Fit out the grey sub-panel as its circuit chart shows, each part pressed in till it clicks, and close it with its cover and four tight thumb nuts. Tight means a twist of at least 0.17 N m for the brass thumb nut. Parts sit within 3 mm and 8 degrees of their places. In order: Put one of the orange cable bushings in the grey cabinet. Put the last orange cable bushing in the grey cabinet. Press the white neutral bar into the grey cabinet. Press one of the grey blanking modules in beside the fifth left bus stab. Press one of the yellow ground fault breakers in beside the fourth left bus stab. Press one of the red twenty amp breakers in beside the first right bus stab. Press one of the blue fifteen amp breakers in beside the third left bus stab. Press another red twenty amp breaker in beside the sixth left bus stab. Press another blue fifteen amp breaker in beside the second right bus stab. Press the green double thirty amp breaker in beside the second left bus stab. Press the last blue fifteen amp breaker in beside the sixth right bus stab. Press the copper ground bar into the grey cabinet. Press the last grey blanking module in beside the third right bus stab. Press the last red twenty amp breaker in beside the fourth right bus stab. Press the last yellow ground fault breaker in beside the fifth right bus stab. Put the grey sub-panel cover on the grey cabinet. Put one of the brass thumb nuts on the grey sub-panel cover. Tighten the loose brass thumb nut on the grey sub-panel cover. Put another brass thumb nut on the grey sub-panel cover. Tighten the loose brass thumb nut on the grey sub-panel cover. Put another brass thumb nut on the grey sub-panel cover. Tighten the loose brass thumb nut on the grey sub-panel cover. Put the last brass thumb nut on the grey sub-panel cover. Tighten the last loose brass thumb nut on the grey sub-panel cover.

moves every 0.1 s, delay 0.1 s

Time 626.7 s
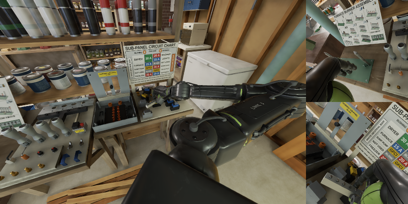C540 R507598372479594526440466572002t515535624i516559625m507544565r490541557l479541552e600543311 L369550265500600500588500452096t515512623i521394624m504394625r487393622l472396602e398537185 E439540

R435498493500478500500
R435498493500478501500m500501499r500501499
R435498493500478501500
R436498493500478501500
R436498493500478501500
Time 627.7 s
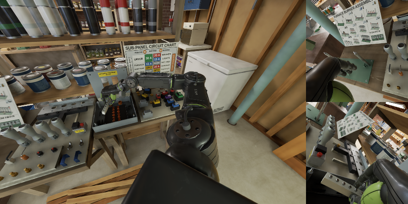C540 R436599364466594500406466503002t515535624i516559625m507545562r490542556l478541551e550559354 L369550265501600500588499452096t515512623i521394624m504394625r487393622l472396602e398537184 E439540

R483542498501481501500
R496539500501486501500
R500526500501490502500
R501512499t503513496r500501500
hold
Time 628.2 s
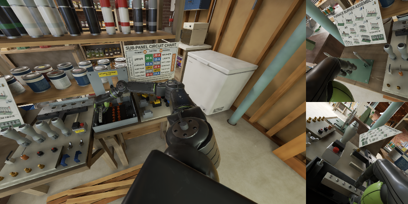C540 R425616363467594490410466474002t515535624i516559625m507545562r490542556l478541551e533570355 L370550264501600500588499452096t515512623i521394624m504394625r487393622l472396602e398537184 E439540

hold
hold
R496499503501500496500
R491501507503499493500
R490502506503499493500
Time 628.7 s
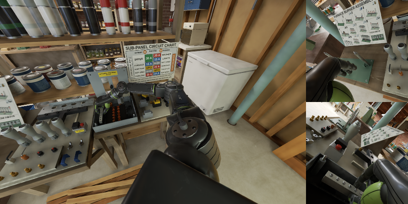C540 R423618364470595492409469472003t516535624i516559625m507545562r490543556l478541551e529571356 L369550265501600500588499452096t515512623i521394624m504394625r487393622l472396602e398537184 E439540

R492503504503500493500
R496502502503500495500
R499501500502500497500
R501501499
hold
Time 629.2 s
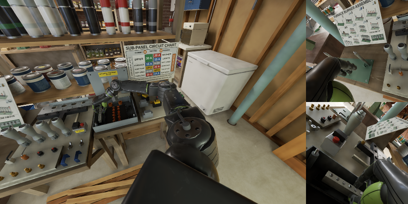C540 R421620366479598495407479470003t516535624i516559625m507545562r490543556l478541551e524570355 L370551265501600500588499452096t515512623i521394624m504394625r487393622l472396602e398537184 E439540

hold
hold
R500498498500499500500
R500498498500498501500
hold
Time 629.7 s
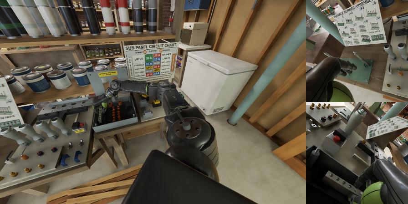C540 R421620366480598495407479470003t516535624i516559625m507545562r490543556l478541551e524570355 L370551265501600500588499452096t515512623i521394624m504394625r487393622l472396602e398537184 E439540

R501499499
R501500499
R501501499
R500501500498500499500
R499500500496500499500
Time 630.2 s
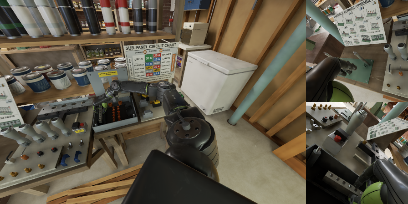C540 R421621366479598495407478469003t516535624i516559625m507545562r490543556l478541551e524571355 L370551265501600500588499452096t515512623i521394624m504394625r487393622l472396602e398537184 E439540

hold
R500500499
hold
hold
R500499499t501507498i501495498
Rt501500500i500499500
